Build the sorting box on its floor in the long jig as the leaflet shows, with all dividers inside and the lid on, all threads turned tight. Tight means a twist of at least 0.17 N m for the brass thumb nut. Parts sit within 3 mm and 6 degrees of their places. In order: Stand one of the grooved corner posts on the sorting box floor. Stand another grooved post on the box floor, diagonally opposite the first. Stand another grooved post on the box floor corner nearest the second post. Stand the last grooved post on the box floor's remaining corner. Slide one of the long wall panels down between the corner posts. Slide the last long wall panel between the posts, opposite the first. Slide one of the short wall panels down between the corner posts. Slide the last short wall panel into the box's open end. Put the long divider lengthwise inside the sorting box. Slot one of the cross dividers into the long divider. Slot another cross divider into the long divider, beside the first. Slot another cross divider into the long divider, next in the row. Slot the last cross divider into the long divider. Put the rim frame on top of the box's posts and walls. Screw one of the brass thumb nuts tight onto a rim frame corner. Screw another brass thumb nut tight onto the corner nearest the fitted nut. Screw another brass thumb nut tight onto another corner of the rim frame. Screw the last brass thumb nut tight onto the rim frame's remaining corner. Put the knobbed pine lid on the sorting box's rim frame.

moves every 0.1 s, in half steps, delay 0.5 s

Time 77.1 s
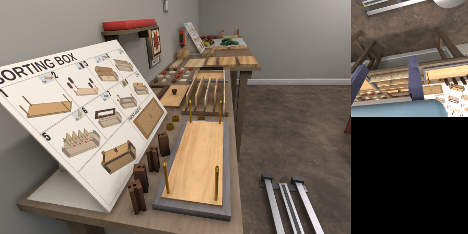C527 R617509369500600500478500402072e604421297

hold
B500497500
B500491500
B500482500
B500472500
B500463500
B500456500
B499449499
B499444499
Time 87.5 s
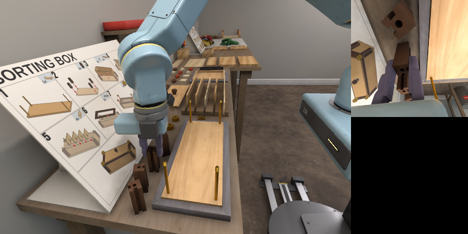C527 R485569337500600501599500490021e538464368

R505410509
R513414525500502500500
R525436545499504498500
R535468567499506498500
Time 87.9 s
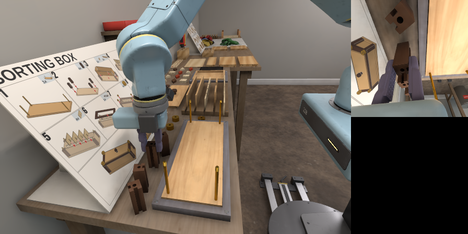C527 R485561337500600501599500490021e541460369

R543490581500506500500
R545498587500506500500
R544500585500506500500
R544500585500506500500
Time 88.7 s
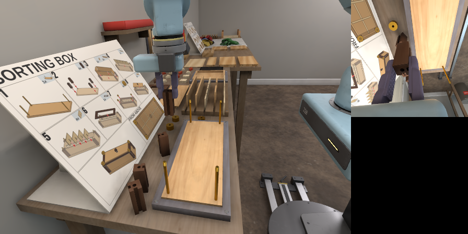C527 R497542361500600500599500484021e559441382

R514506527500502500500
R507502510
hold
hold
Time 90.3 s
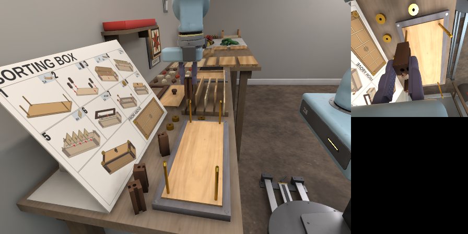C527 R509543382500600500598500478021e568437393

hold
hold
R500516500
R500532500
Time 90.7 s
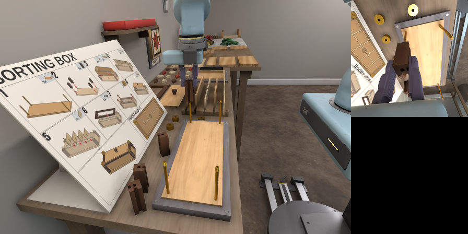C527 R509545382500600500598500478021e567438393

R500538500
R500538500
R500540500
R498540501
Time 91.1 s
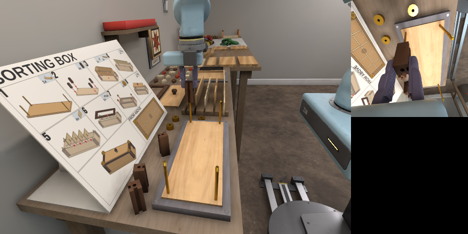C527 R509547382500600500598500478021e566438393

R500538500
R500534500
R500524500
R500514500
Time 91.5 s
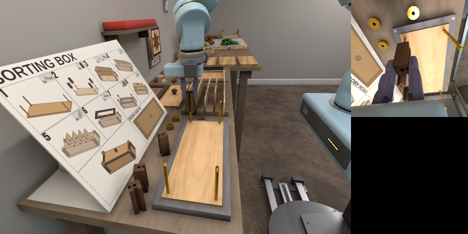C527 R509555382500600500598500478021e561442394

R500508500
hold
hold
R500502500500500500510
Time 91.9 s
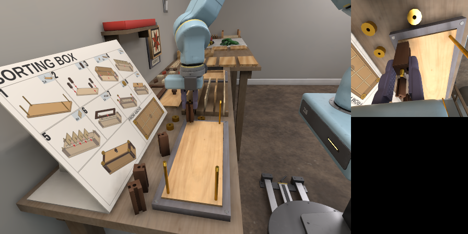C527 R509563382500600500598500478021e557446394

R500502500500500500507
hold
hold
R502482499
R508452498
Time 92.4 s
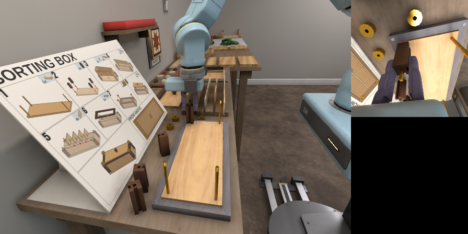C527 R509563382500600500598500478021e557447394

R502438485500492500500
R483444467500480500500
R465462448499470498500
R455482434500462500500
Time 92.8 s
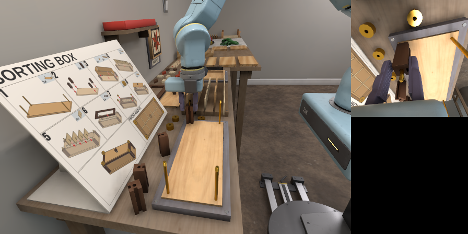C527 R509562382500600500598500478028e557446394

R449496427500458500500
R448502425500458500500
R451510429500460500500
R455522436500464500500
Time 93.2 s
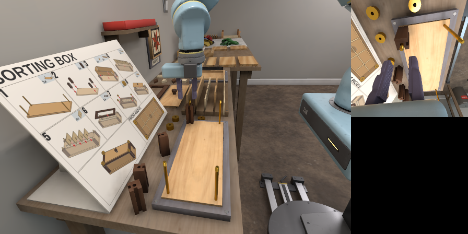C527 R506551375501600500600499491028e561442392

R466534451500474500500
R482538474498486501500
R496530493
R500514500501500502500
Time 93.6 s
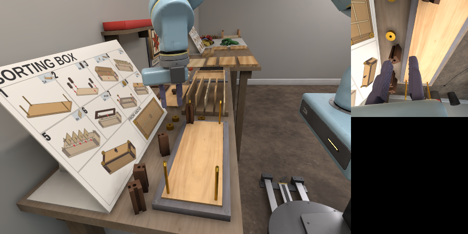C527 R495551359501600501597499523028e552448386

hold
hold
R499500502
R499506502
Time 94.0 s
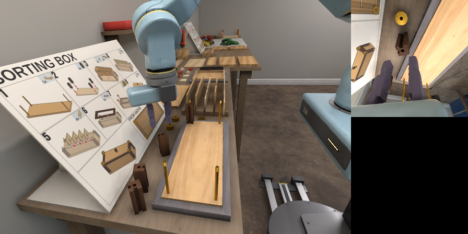C527 R490558353501600500593499536028e546455383

R500516500
R502524499500498500500
R502526499
R500524500
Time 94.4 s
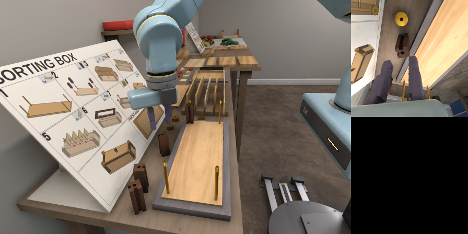C527 R490559353500600501593500536028e546455382

R498522501
R498520501
R500518500
R499514498
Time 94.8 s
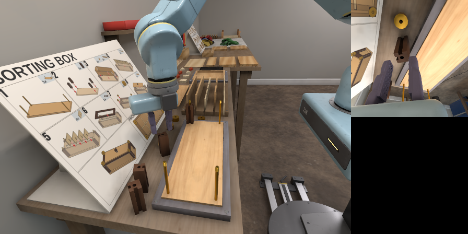C527 R490563353500600501593500536028e544458382

hold
hold
hold
R500500500499500498472
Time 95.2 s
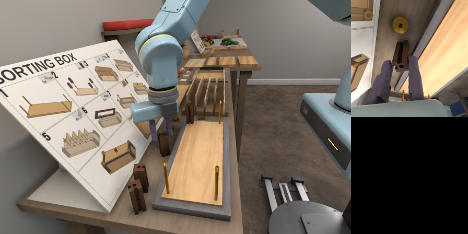C527 R490568353500600501593500536028e542460382

hold
hold
hold
hold
hold
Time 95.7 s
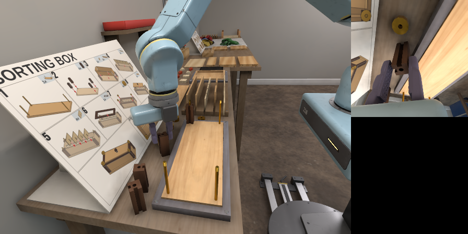C527 R490568353500600501593500536028e541461382

R500486500
R500458500
R500428500
R502406499
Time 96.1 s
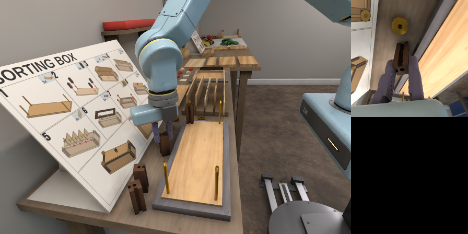C527 R490568353501600500593499536021e541461382

R510404485500506500500
R526420458500518500500
R541448430500526500500
R549478416500532500500
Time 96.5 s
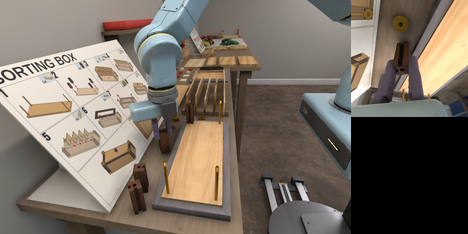C527 R490562353501600500593499536021e545456382

R553496406499536498500
R554502404501536498500
R555502406502536499500
R555500406501536502500
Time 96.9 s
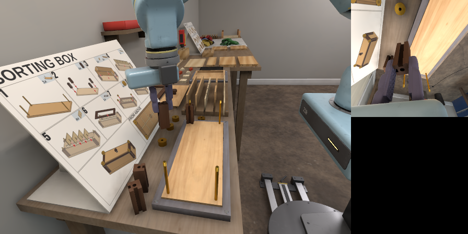C527 R494543346500600500596500528021e554445377

R548502418500532500500
R533504441500524500500
R519504466500514500500
R508502485500506500500
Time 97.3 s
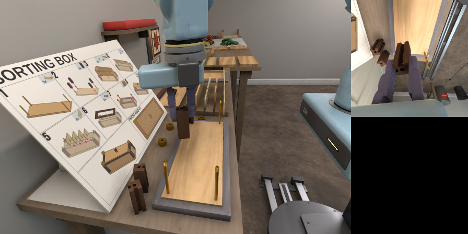C527 R505542326501600501600499501021e557441364

hold
hold
R501506502498500501500
R501510502
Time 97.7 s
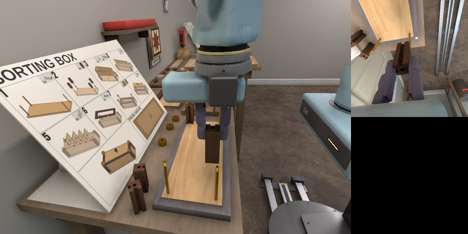C527 R514543310500600501598500480020e560440354

R499512502
R498510501
R500506500
hold
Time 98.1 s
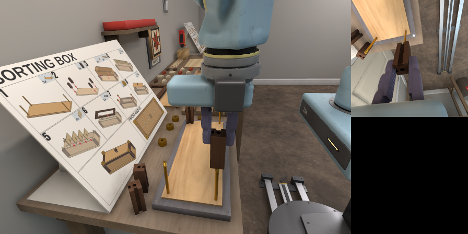C527 R515543309500600501598500478021e560440354

hold
hold
R500514500
R500530500
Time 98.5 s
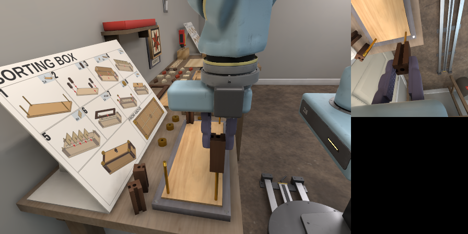C527 R515545310500600500598500478020e559441354

R500540500
R500540500
R500540500
R500540500
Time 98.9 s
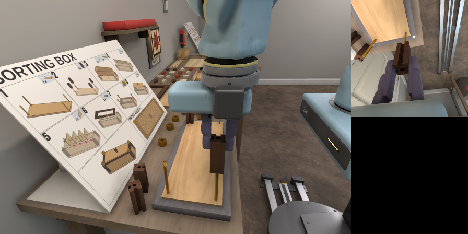C527 R515546310500600500598500478021e558442354

R500536500
R500534500
R500526500
R500516500
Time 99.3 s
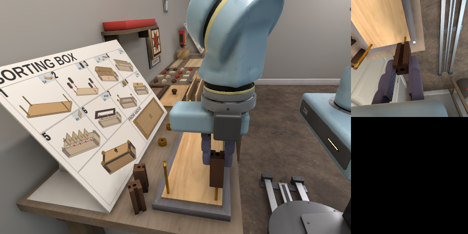C527 R515555310500600500598500478021e554446352

R500506500
R500502500
hold
hold
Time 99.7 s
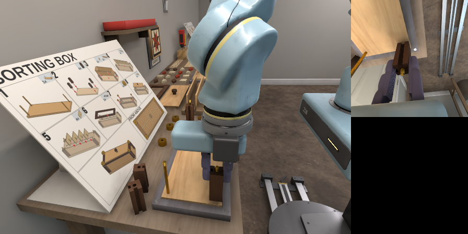C527 R515563310500600500598500478021e551450350

R500502500500500500510
R500502500500500500507
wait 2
R502482499
R508452498
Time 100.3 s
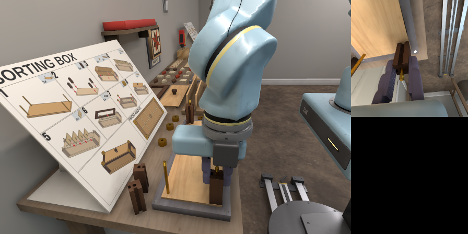C527 R515563310500600500598500478020e551450349

R495436504500498500500
R465444516500492500500
R436464524499486498500e484510538
R419484531500482500500
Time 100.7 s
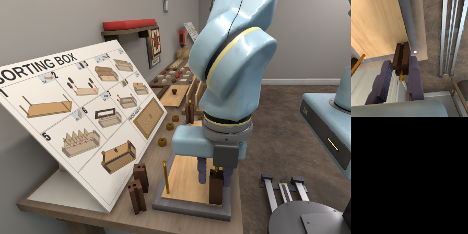C527 R515563310500600500598500478028e551449350

R410498533500480500500
R410500533500478500500
R414508534500480500500
R419520531500482500500
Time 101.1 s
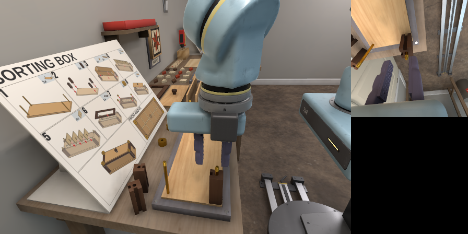C527 R510551312500600500598500482028e553446356

R440534523500486500500
R470540512
R490532503
hold
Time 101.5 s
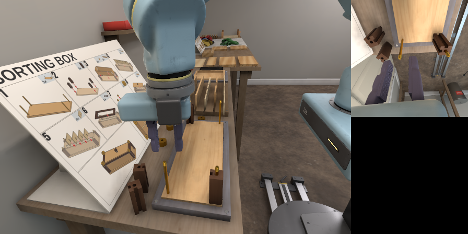C527 R491550319500600500600500498028e544456361

R500504500
hold
hold
R500512500
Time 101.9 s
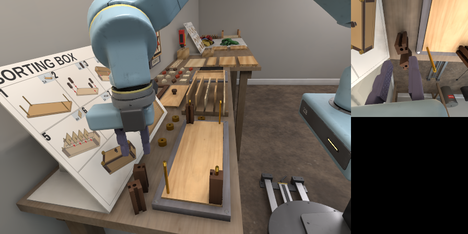C527 R480558323501600500600499506028e538464362

R500522500
R500526500
R502524499
R502524499
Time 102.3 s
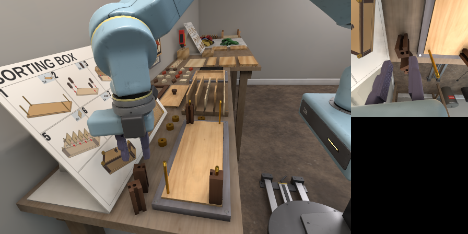C527 R480559323500600500600500506028e538464361

R498522499
R498518499
R498516501
hold
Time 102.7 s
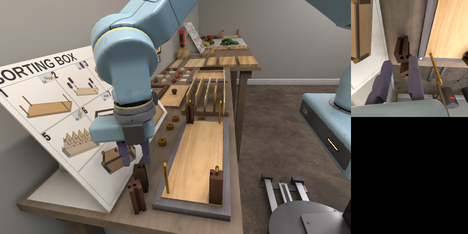C527 R480563323500600500600500506028e537467361

R500504500
hold
R500500500
R500500500500500500472
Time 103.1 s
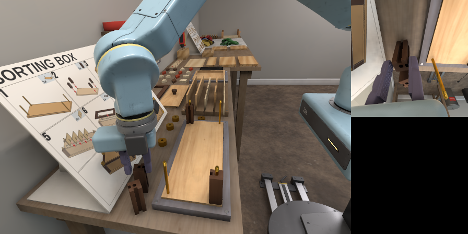C527 R480568323500600500600500506028e535470361

hold
R500500500
hold
hold
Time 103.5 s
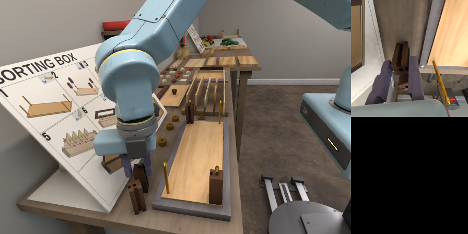C527 R480569323500600500600500506028e535470361

hold
R500496500
R500478500
R500456500
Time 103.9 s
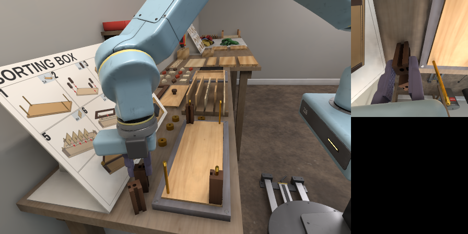C527 R480569323500600500600500506021e535470361

R500434500
R502418499
R511412495500506500500
R522418488500512500500
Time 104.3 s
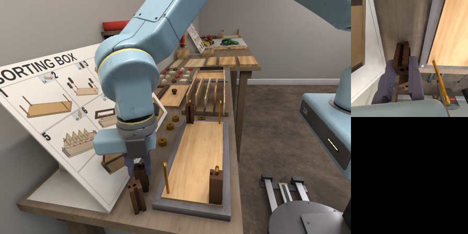C527 R480567323500600500600500506021e536469361

R542446472500524500500
R558476461499536498500
R549496468499532498500
R531504479500520500500
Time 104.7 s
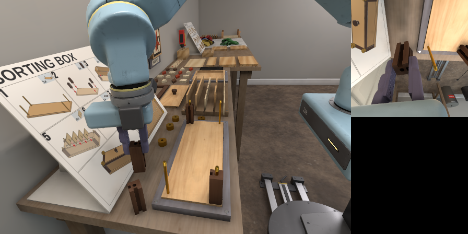C527 R481550323500600500600500504021e541459361

R516504489500510500500
hold
hold
hold
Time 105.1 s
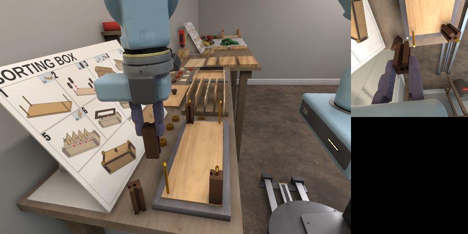C527 R491542316500600500598500482021e549451358

hold
R500506500
R500512500500502500500
R499512498
R499510498
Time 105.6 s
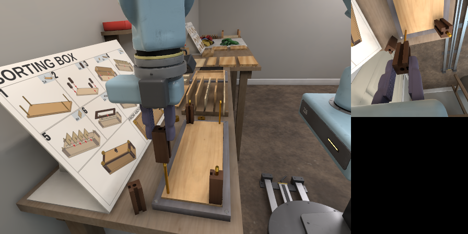C527 R493543314500600500598500478021e550450357

R500506500
hold
hold
R500520500
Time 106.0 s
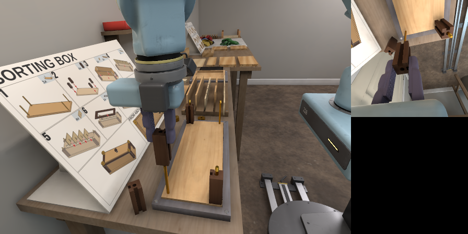C527 R493545314500600500597500477021e549451356

R500540500
R500548500
R500548500e479526500
R500550500
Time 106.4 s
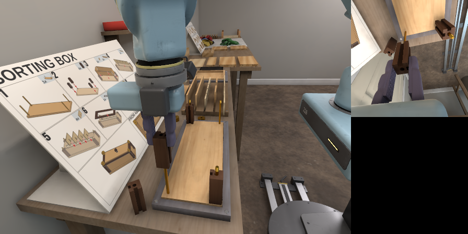C527 R493546314500600500597500477021e549451356

R500548500
R500536500
R500522500
R500510500
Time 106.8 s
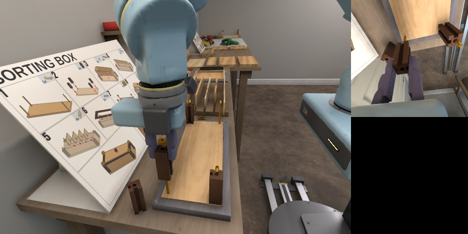C527 R493555314500600500597500477021e545456356

hold
hold
R500502500500500500510
R500502500500500500507
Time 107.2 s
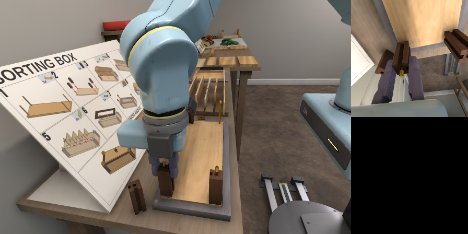C527 R493563314500600500597500477021e542460355

hold
hold
R502482499
R508452498
R501436498500490500500
